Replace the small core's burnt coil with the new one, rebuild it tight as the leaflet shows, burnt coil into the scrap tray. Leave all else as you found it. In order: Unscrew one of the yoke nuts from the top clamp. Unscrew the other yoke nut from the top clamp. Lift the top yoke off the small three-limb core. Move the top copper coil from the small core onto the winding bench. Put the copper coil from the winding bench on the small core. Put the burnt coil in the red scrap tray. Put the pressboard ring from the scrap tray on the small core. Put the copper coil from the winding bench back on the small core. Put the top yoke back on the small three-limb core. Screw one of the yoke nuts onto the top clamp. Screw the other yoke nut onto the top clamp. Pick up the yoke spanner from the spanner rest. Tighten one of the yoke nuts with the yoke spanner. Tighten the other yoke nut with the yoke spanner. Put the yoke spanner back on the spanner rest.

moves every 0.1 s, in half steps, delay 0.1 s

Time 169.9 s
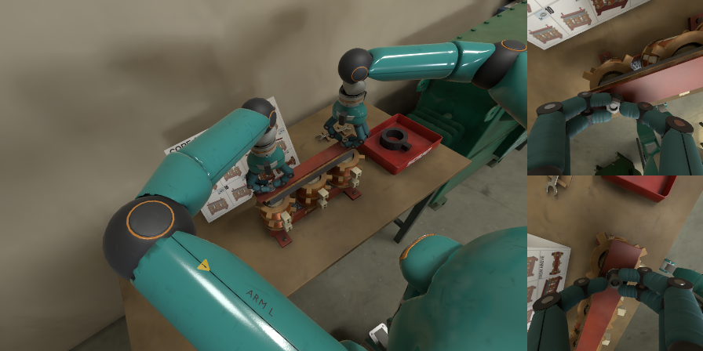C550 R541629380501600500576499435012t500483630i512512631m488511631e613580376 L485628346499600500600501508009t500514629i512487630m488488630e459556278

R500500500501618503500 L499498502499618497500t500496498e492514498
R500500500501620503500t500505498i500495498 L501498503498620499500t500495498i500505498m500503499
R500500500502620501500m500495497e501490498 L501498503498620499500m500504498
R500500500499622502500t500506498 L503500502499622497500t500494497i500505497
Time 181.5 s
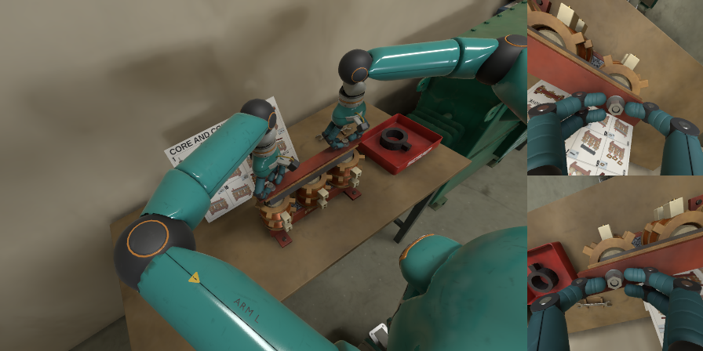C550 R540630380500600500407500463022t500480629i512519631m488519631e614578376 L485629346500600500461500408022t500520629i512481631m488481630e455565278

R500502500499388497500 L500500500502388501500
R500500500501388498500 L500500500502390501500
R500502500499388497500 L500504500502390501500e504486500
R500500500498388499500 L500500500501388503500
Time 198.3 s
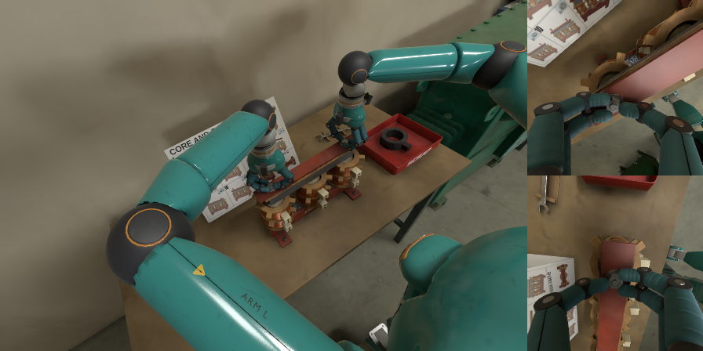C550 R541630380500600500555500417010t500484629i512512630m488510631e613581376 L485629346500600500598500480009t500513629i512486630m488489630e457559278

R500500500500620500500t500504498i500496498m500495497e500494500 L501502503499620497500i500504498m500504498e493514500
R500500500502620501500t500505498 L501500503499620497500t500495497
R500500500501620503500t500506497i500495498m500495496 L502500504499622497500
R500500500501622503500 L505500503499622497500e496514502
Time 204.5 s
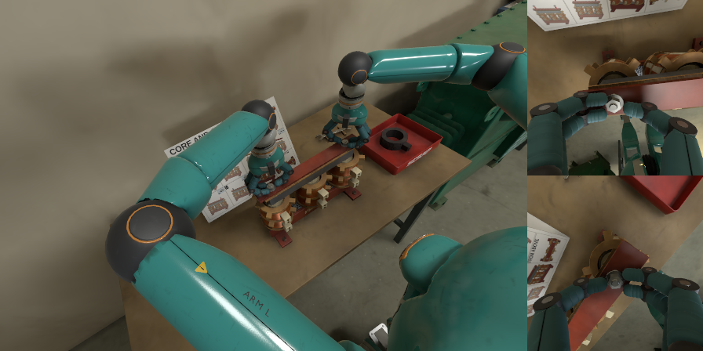C550 R541631380500600500591500459017t500482630i512516631m488517631e613581376 L485629346500600500594500535017t500517630i512484630m488484631e458558278

R500500500500506500500i500495500m500494500 L500500500500506500500t500497500i500504500m500505500
R500500500500508500500i500495500m500495500 L500500500500508500500t500502500i500504501m500505500
R500500500500512500500i500494500m500499500 L500500500500512500500t500500499i500501500m500501500
R499500502500516500500t500503499i500498499m500498499 L500500500500516500500t500496497i500503498m500503498
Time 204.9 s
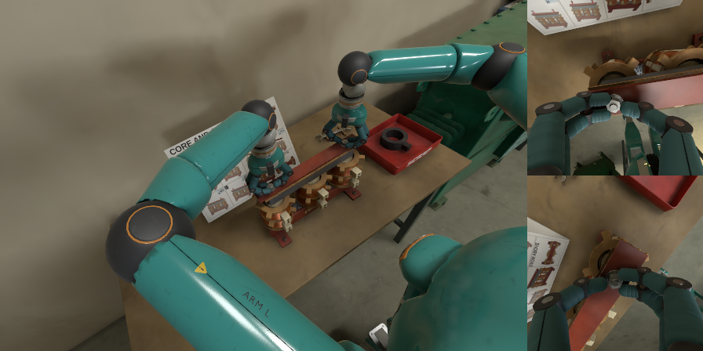C550 R541631380501600500589500455013t500482630i512511631m488511631e613581376 L485629346500600500595500531011t500515630i512486631m488488631e458558278

R499500502500532500500t500507497i500496497m500495497 L502500501500532500500t500492495i500505496m500505496
R499500502502552501500t500510495i500494495m500493495e500494500 L502500501500552500500t500492495i500507496e499502502
R498500499501582503500t500507496i500495496m500493496 L500500500498580499500t500492496i500508496m500507497
R498500499501606503500i500494496m500492495 L500500500498606499500i500509496
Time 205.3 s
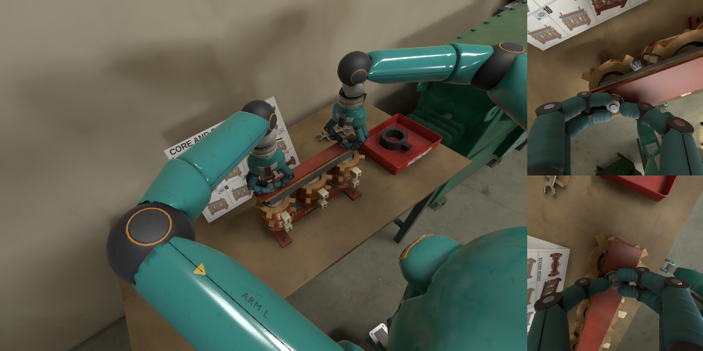C550 R541631380501600500576499435009t500484629i512510631m488511631e613581376 L485629346499600500600500507009t500514628i512486631m488489630e457559278

R498498499501618503500t500507496e500492500 L501500503499618497500m500506498e496514500
R498498499502620501500 L501500503499620497500t500492496m500506497
R497498501501620503500m500493496 L502502504498622499500i500509495
R497498501501620503500e500494500 L503502502498622499500e498514503
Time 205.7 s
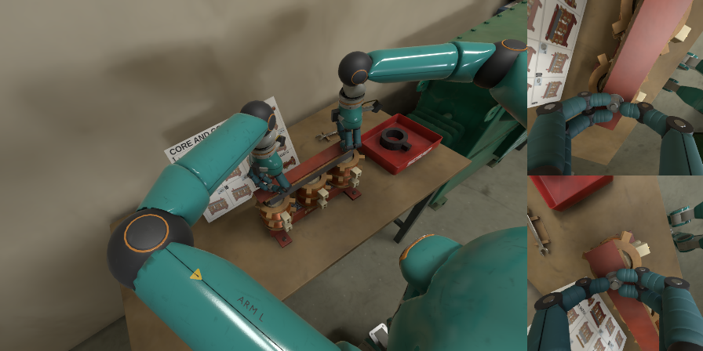C550 R541631380501600500503500400009t500485629i512510630m488511631e614580376 L484629346500600501573501432009t500514629i512487631m488490630e456562278

R497498501501622503500 L505502503497622498500
R499500502501622503500 L505502503498622496500
R499500502501622503500e501492498 L508502502498622496500e498512503
R499498502501622503500 L508502502498622499500e501508503
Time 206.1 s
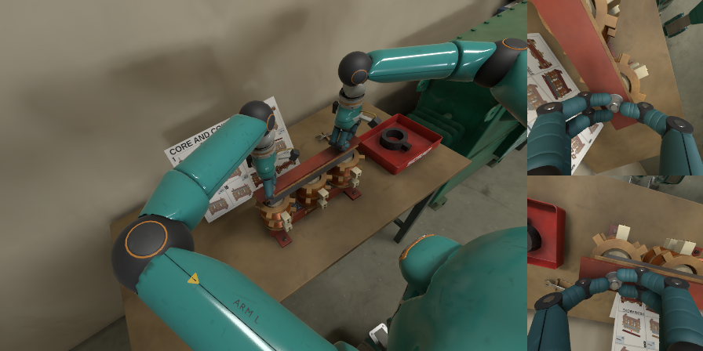C550 R541631380500600500424500435009t500485629i512509630m488511631e614580376 L484629346500600500493500400009t500514629i512487631m488490630e455566278

R499498502501622503500 L508502502498622499500e501510506
R499500502501620503500 L509502501498622499500e497512501
R501500503502620501500i500497499m500492495 L510502499497622498500i500510495m500503499e500512504
R502500501500476500500 L501500498500474500500e500498500
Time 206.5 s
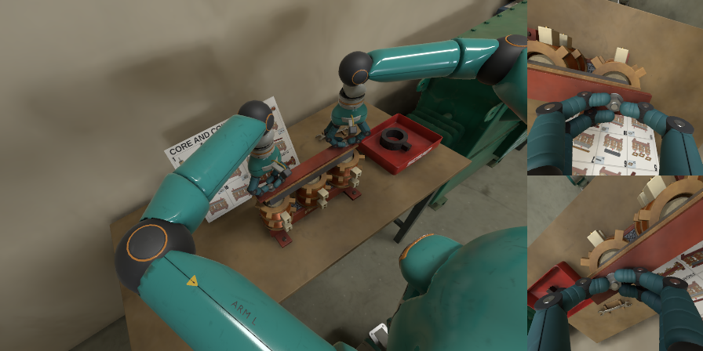C550 R540631380499600500402499517008t500485628i512507629m488512631e614578376 L484629347500600501418500442008t500514629i512486631m488493629e454567278

Ri500499500m500491495 L499500497i500511494m500498501
hold
hold
hold
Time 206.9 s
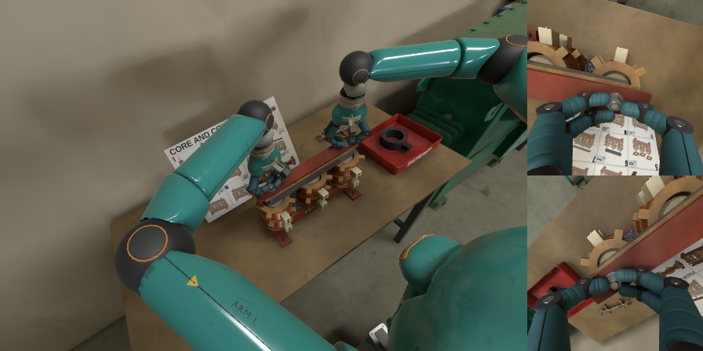C550 R540631380499600500400499507008t500485628i512509630m488511631e614578376 L484629347500600501425501434008t500514630i512486631m488493629e454567278

Rt500505498i500498499m500494496 Lt500494496i500508495
Rt500501499i500499500m500498499 Lt500498499i500502499
Rt500499500i500501500m500501500 Lt500501500i500499500m500499500
Rt500497500i500502500m500503500 Lt500503500i500497500m500497500
Rt500496500i500504500m500504500 Lt500504500i500496500m500496500
Rt500495500i500506500m500506500 Lt500505500i500495500m500494501
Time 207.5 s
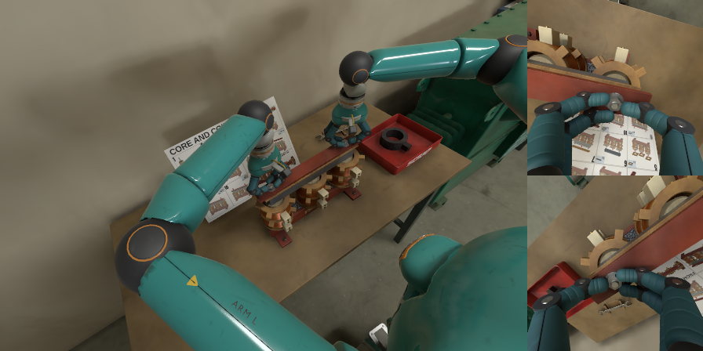C550 R541631380499600500400499507012t500483628i512510630m488513631e614578376 L484629347500600501425501434011t500516630i512485631m488491628e454567278

Rt500490501i500514501m500514500 Lt500511501i500490500m500483502
Rt500493501m500515500 Lt500509501i500492500m500482502
Rm500511499 Lt500506500m500488501
Rm500503499 Lm500496500
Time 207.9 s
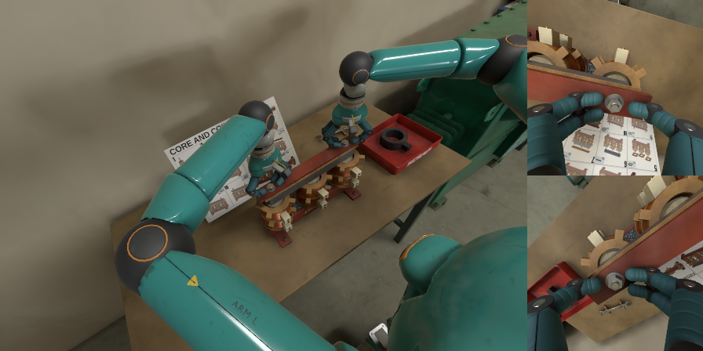C550 R541631380499600500400499507033t500474629i512522631m488526631e614578376 L484629347500600501425501434033t500526630i512476631m488476630e454567278

Ri500502500m500498500 Lt500500499
Lm500501500
R500494500 L500494500
R500474500 L500472500
R500452500 L500452500
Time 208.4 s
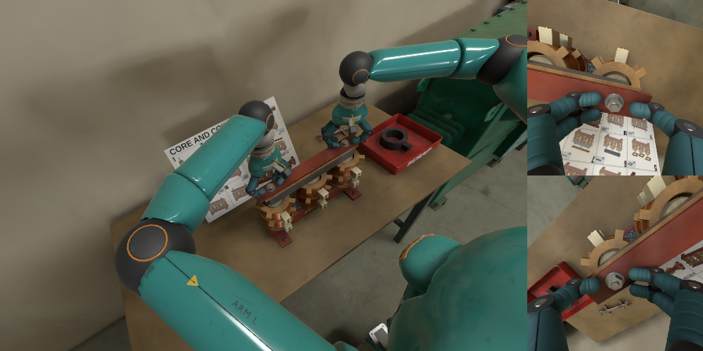C550 R541630380499600500400499507035t500473629i512525631m488525631e614578376 L484629347500600501425500434035t500526629i512475631m488475630e454567278

R500446500 L500448500
R500456500 L500458500
R500476500 L499476502
L499492502
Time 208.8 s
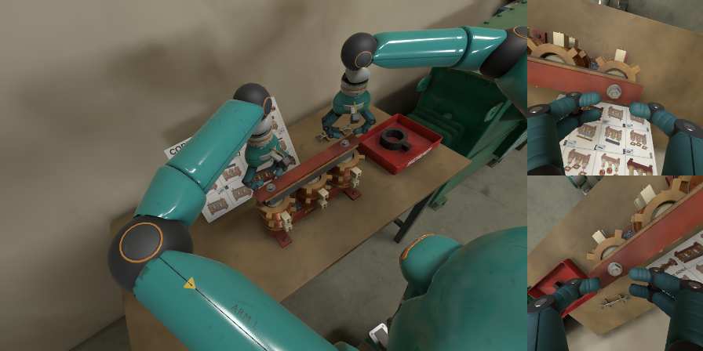C550 R541620380499600500400499507035t500474629i512525631m488525631e614573375 L484619347500600501425501434035t500526629i512475631m488475630e455563277

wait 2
Rt500500501
Rt500494507i500507507m500507507
Rt500479515i500523515m500522515
Rt500466516i500534516m500534516
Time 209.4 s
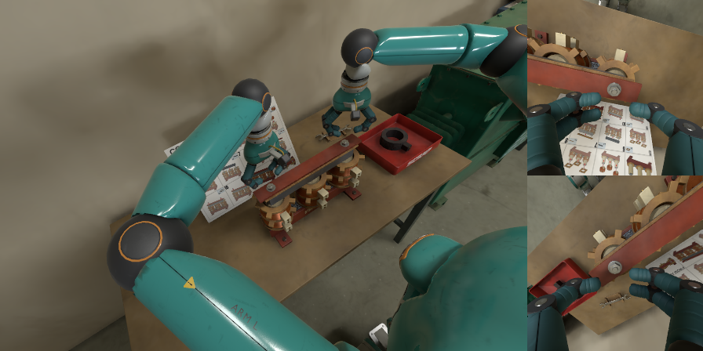C550 R541619380499600500400499507037t500472631i512526632m488526632e614573375 L484618347500600501425501434035t500526629i512475631m488475630e455563277

Rt500461509i500537509m500537509
Rt500474503
Rt500484498i500515499m500515499
Ri500507499m500508499
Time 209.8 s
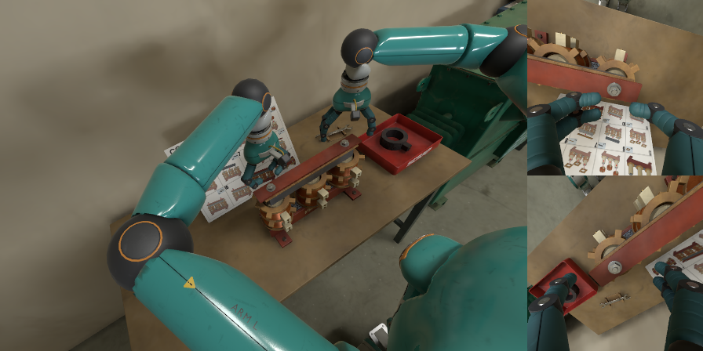C550 R541620380499600500400499507118t500432647i512567648m488566648e614573375 L484618347500600501425501434035t500526629i512475631m488475630e455563277

hold
R502500504500494500500t500505500i500495500m500494500 L499500494
R513498517500476500500t500514500i500488500m500488500 L488498474500502500500
R526496535499454497500i500488500m500488500 L474496451500504500500
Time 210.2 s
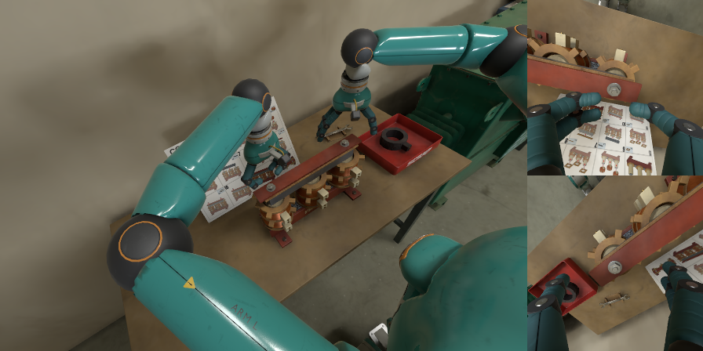C550 R541620380499600500400499505126t500427645i512572647m488573647e614573375 L484618346500600501425500434035t500526629i512475631m488475630e455563277

R535494550499434497500t500510500i500489500m500489500 L462494428498506499500e466490430
R541494560498420499500t500505500i500489500m500489500 L454494413498506499500e463488414
R547492564498414499500t500504500i500489500m500489500 L453492408498506499500
R547498564499412497500t500504500i500489500m500489500 L454496406498506499500
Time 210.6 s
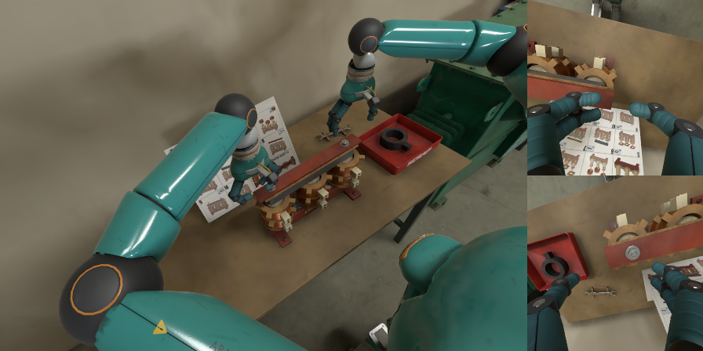C550 R548618390499600499408499461099t500441646i512557647m488557647e619573375 L476617332500600501423500437035t500526629i512475631m488475630e448561263

R545490565500412500500t500506500i500489500m500489500e525492497 L453490408498506499500
R546494563498412499500t500508500i500489500m500489500 L452494405497506501500
R547492564499412497500t500509500i500489500m500489500 L455496405498508499500
R547498564499412497500t500509500i500490500m500490500 L457500406498508499500
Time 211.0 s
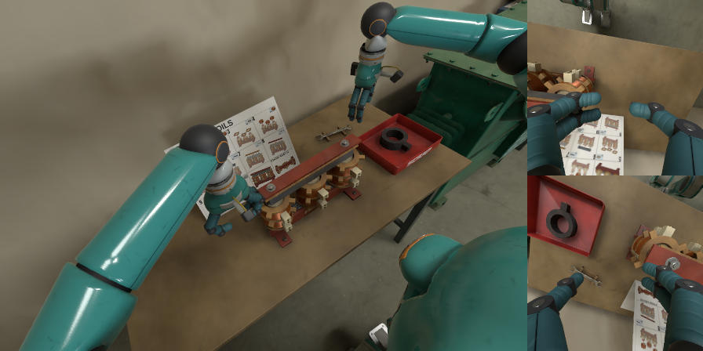C550 R558617404500600499450499413080t500447646i512544647m488544647e624573375 L466615312500600501420500440035t500526629i512475631m488475630e443560241

R544494562500414500500t500509500i500495500m500495500 L457498406498506499500
R542494558500420500500t500508500i500496500m500496500 L457498406498506499500
R535494547500434500500t500508500 L459498407498506499500
R522496532501452498500t500501499i500496499m500496499 L462500413498506499500
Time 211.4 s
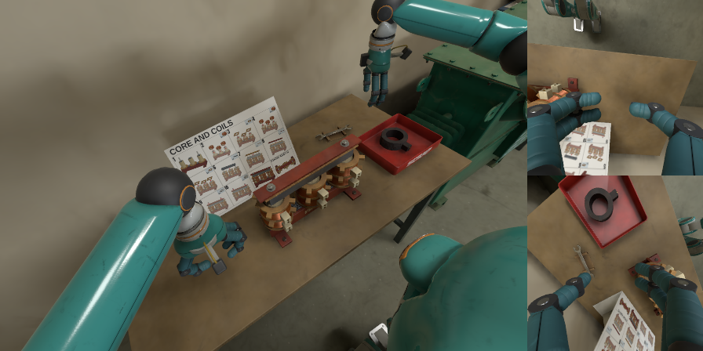C550 R567616417500600499510499400061t500458646i512536647m488536647e625574375 L457615292500600501417500445035t500526629i512475631m488475630e444561218

R511500516501476498500t500506499i500493499m500493499 L468500429
Rt500502500i500499500m500499500 L476500450497504501500
Rt500508499i500496499m500496499 L490500475
R499500502500500500500t500501500i500503500m500503500
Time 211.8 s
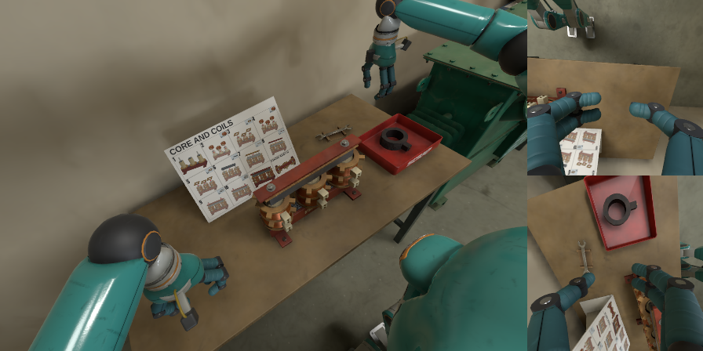C550 R571615422501600500531499405050t500464645i512531646m488531646e625574375 L450615276500600500415500448035t500526629i512475631m488475630e449561202

Ri500503500 L500500500500500500500
R500500500
B502500500
B511497500
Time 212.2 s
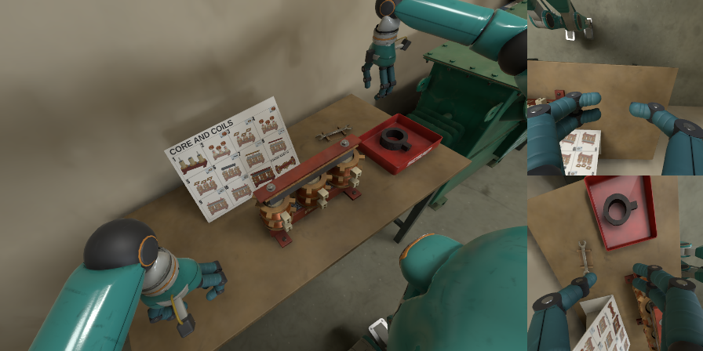C550 R571615422501600499531499405051t500465645i512533646m488533646e625574375 L450615275500600500415500448035t500526629i512475631m488475630e450561201

B525492499
B539488499
B547486499
B545487499
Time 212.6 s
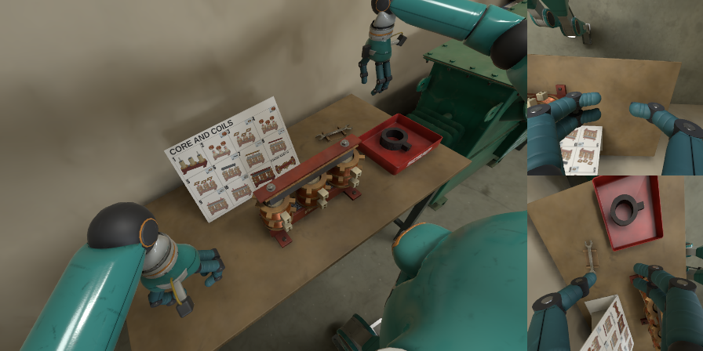C550 R569615430500600500531500405051t500465645i512534646m488533646e623574384 L447615284500600500414500448035t500526629i512475631m488475630e447561211

B535490499
B519495499
hold
hold
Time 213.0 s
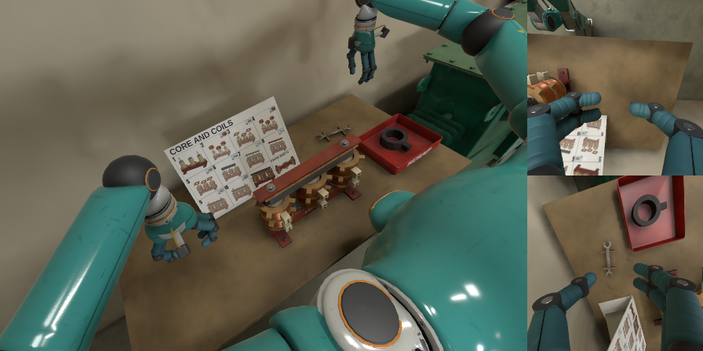C550 R564616448501600499531499405052t500465645i512534646m488533646e619574400 L443616302500600499414499448035t500526629i512475631m488475630e443561227

hold
hold
hold
hold
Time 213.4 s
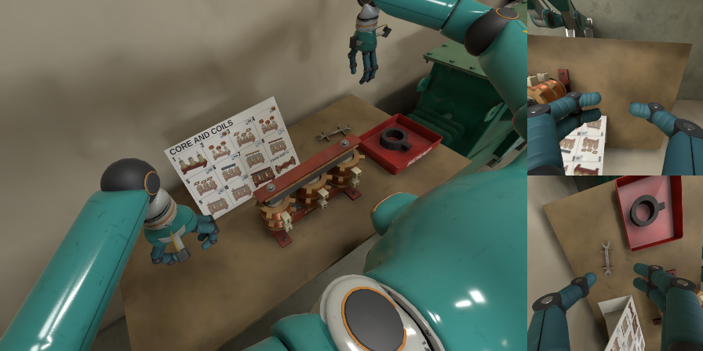C550 R565615446501600500531499405052t500465645i512534646m488533646e619574399 L443615300500600500414500448035t500526629i512475631m488475630e443561226

hold
hold
hold
R499506502
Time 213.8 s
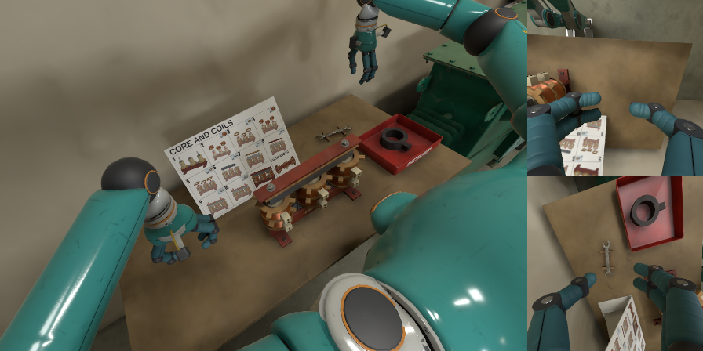C550 R565615446501600500531499405052t500465645i512534646m488533646e619574399 L443615300500600500414500448035t500526629i512475631m488475630e443561226

R498530503
R496558507
R493586512
R492602514
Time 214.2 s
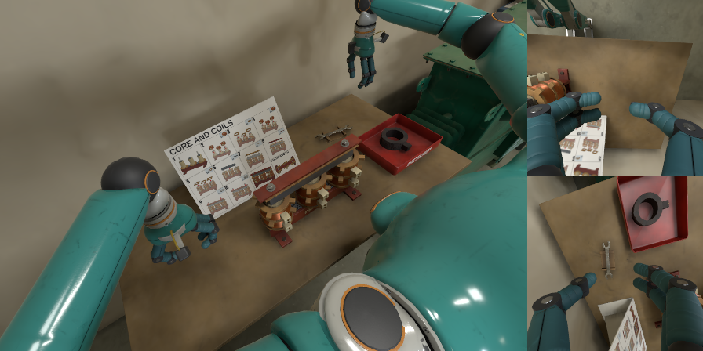C550 R565620447501600499531499405052t500465645i512534646m488533646e619577400 L443615300500600500414500448035t500526629i512475631m488475630e443561226

R490610513
R489610514
R489610514e482548499
R492604514e481544496
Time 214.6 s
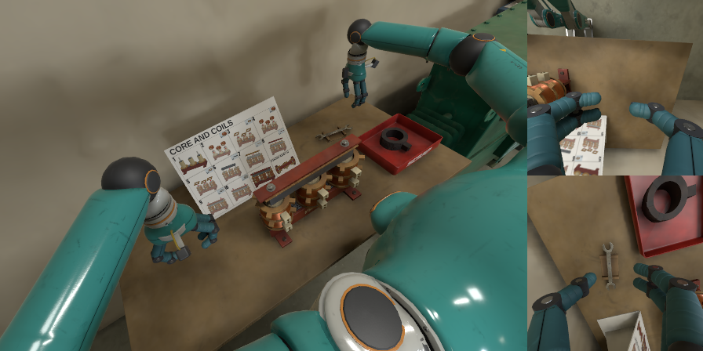C550 R562644450501600499530499405052t500465645i512534646m488533646e616588400 L443615301500600500414500448035t500526629i512475631m488475630e443561226

R494586510e483538497
R494562506501500503500e486530496
R496534502
hold
